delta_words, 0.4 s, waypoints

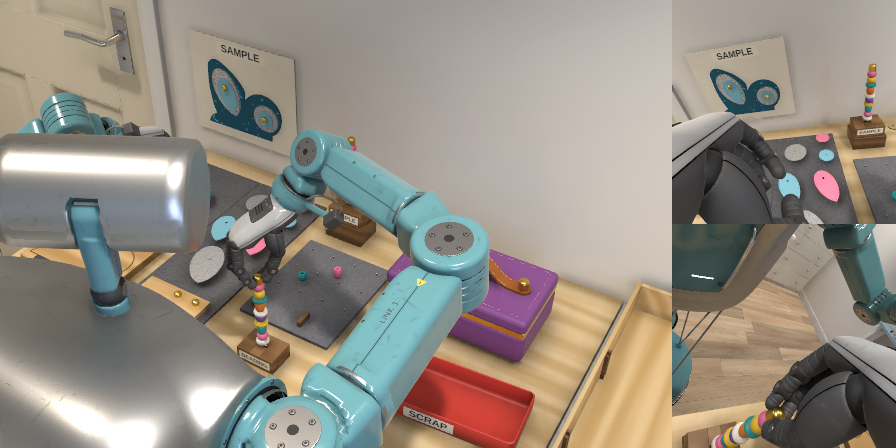R -121 852 974, 1 100 0, -98 1 -19, 7, tips 15 36 124, 23 58 125, 7 57 125. L -267 805 1161, 49 87 -9, -19 0 -98, 10, tips 18 -29 106, 18 -65 108, 6 -44 74. Base. Camera 1026, 0 61 79, 100 0 0

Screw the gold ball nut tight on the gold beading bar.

R up 1 near 1 cw 46 close 7t501504499i500498499m500498499 L down 1t500500500i500500501m500500500 B500500500
